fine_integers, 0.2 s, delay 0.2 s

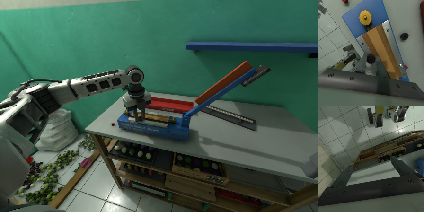R 319 -250 220, 0 0 -100, 0 100 0, 110. L 451 269 94, 0 0 -100, 84 -54 0, 23. Base. Camera 122 34 427, 77 32 -56, 38 -93 0
31852,-25032,22040,-38,31384,11,11000,45119,26866,9427,-27598,-15008,-57,2315,0,0,0

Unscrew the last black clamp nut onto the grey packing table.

31861,-25040,22022,-35,31385,14,11000,45128,26783,9435,-17978,-25738,-51,13,2,-1,-1
